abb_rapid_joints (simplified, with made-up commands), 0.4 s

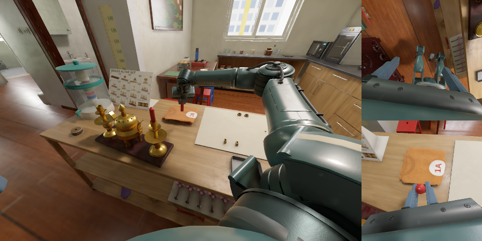R joints 110 58 -117 86 -111 64 67, 602 -441 191, 48 -31 -82, -54 -84 0, 19. L joints 108 43 -65 118 -59 114 -95, 314 160 355, 0 0 -100, 0 -100 0, 110. Torso joints 335. Base. Head -37 36. Camera 99 -52 518, 65 -49 -59, -60 -80 0
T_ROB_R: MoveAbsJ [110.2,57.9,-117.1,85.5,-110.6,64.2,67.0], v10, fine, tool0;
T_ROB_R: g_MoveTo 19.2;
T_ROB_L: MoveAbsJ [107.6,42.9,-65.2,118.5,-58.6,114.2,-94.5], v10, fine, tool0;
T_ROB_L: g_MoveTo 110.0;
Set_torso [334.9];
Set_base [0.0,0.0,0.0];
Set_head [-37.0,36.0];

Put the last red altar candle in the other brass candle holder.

T_ROB_R: MoveAbsJ [110.3,58.0,-117.1,85.7,-110.6,64.2,67.0], v200, fine, tool0;
T_ROB_R: g_MoveTo 14.1;
T_ROB_L: MoveAbsJ [107.7,42.9,-65.2,118.6,-58.5,114.2,-94.4], v200, fine, tool0;
Set_base [40.0,56.7,0.0];
Set_head [-36.9,36.1];
